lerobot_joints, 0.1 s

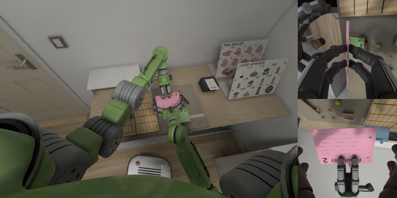R joints -31 -41 25 118 138 56 96, 457 -76 218, 86 11 -50, -22 96 -15, 126, tips 18 -91 135, 18 90 136, -18 91 136, -18 -91 136. L joints -20 37 41 12 81 -144 -88, 508 -62 228, -47 -24 -85, 86 12 -50, 0, tips 18 6 147, 18 -6 147, -18 -5 146, -18 6 146. Torso joints 807. Base. Camera 100 6 858, 51 5 -86, 10 -99 0
{"right_j1.pos": -30.6, "right_j2.pos": -41.1, "right_j3.pos": 25.4, "right_j4.pos": 117.9, "right_j5.pos": 137.8, "right_j6.pos": 55.6, "right_j7.pos": 96.3, "right_grip.pos": 100, "right_thumb_x.pos": 18.5, "right_thumb_y.pos": -90.8, "right_thumb_z.pos": 135.4, "right_index_x.pos": 18.4, "right_index_y.pos": 90.4, "right_index_z.pos": 135.9, "right_middle_x.pos": -18.4, "right_middle_y.pos": 90.6, "right_middle_z.pos": 135.8, "right_ring_x.pos": -18.4, "right_ring_y.pos": -90.5, "right_ring_z.pos": 135.8, "left_j1.pos": -20.1, "left_j2.pos": 37.0, "left_j3.pos": 40.9, "left_j4.pos": 12.2, "left_j5.pos": 81.1, "left_j6.pos": -143.8, "left_j7.pos": -87.8, "left_grip.pos": 0, "left_thumb_x.pos": 18.4, "left_thumb_y.pos": 6.0, "left_thumb_z.pos": 146.5, "left_index_x.pos": 18.4, "left_index_y.pos": -5.9, "left_index_z.pos": 146.7, "left_middle_x.pos": -18.4, "left_middle_y.pos": -5.5, "left_middle_z.pos": 146.0, "left_ring_x.pos": -18.4, "left_ring_y.pos": 6.5, "left_ring_z.pos": 145.7, "t1.pos": 806.9, "forward.pos": 0.0, "left.pos": 0.0, "turn_left.pos": 0.0}

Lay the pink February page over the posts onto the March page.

{"right_j1.pos": -26.6, "right_j2.pos": -37.5, "right_j3.pos": 25.8, "right_j4.pos": 113.8, "right_j5.pos": 143.5, "right_j6.pos": 54.4, "right_j7.pos": 91.0, "right_grip.pos": 100, "right_thumb_x.pos": 18.5, "right_thumb_y.pos": -90.8, "right_thumb_z.pos": 135.4, "right_index_x.pos": 18.4, "right_index_y.pos": 90.4, "right_index_z.pos": 135.5, "right_middle_x.pos": -18.4, "right_middle_y.pos": 90.6, "right_middle_z.pos": 135.3, "right_ring_x.pos": -18.4, "right_ring_y.pos": -90.0, "right_ring_z.pos": 135.8, "left_j1.pos": -20.1, "left_j2.pos": 37.1, "left_j3.pos": 40.7, "left_j4.pos": 12.2, "left_j5.pos": 81.1, "left_j6.pos": -143.8, "left_j7.pos": -87.8, "left_grip.pos": 0, "left_thumb_x.pos": 18.4, "left_thumb_y.pos": -17.3, "left_thumb_z.pos": 132.9, "left_index_x.pos": 18.4, "left_index_y.pos": 27.2, "left_index_z.pos": 125.1, "left_middle_x.pos": -18.4, "left_middle_y.pos": 26.2, "left_middle_z.pos": 125.5, "left_ring_x.pos": -18.4, "left_ring_y.pos": -23.0, "left_ring_z.pos": 126.3, "t1.pos": 806.9, "forward.pos": 0.1, "left.pos": 0.2, "turn_left.pos": 0.0}
